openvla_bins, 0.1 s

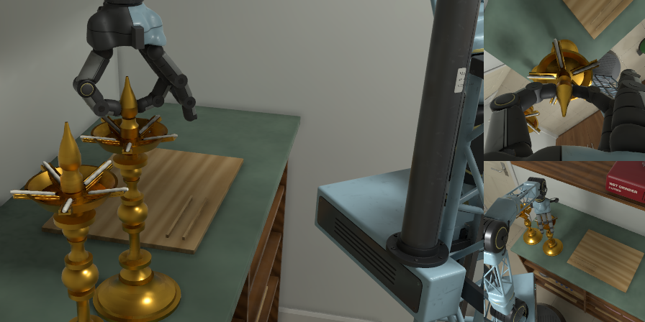R -182 -80 1068, -4 90 43, 89 -17 43, 23, tips 0 -24 157, 30 108 171, 0 22 159, -30 94 176. Base. Camera 756, 3 -90 -43

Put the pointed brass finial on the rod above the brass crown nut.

128 128 128 128 126 127 14 128 123 130 128 128 128 128 136 132 128 128 128 128 128 128
